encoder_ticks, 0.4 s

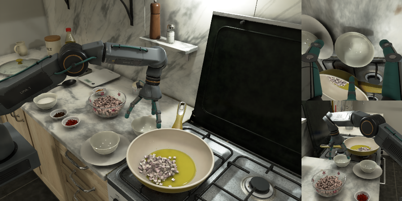R joints 30 57 45 -44 109 -25, 569 -338 90, -26 -3 -97, 75 -63 -18, 142, tips 0 -82 146, 71 41 147, -72 41 147. Torso joints 496. Camera -79 -986 702, 62 60 -50, 69 -72 0
2389,2695,2564,1545,3294,1761,142,0,-82,146,71,41,147,-72,41,147,496

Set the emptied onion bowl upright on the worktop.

2382,2603,2607,1509,3367,1723,142,0,-82,146,71,41,147,-71,41,147,496
